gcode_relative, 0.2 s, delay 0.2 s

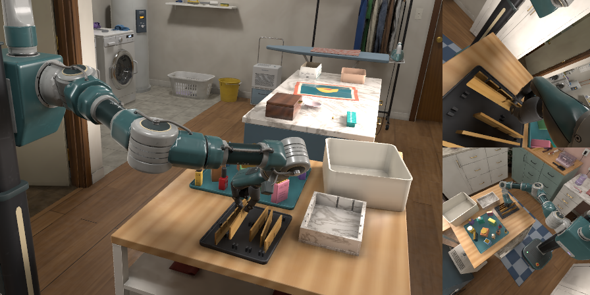R 131 -613 69, 24 7 -97, 9 99 9, 0, tips 15 39 124, 17 53 125, 6 44 68, -10 40 61, -21 40 55. Base. Camera -799 -883 618, 87 32 -37, 36 -93 4

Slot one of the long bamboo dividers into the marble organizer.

G91 G1 X7.0 Y-16.2 Z4.6 A0.5 B-0.1 C-12.9 S0.0
M100 (middle) 0.0 0.0 -1.6
M100 (ring) 0.1 0.5 -0.9
M100 (little) -0.3 0.6 -1.2
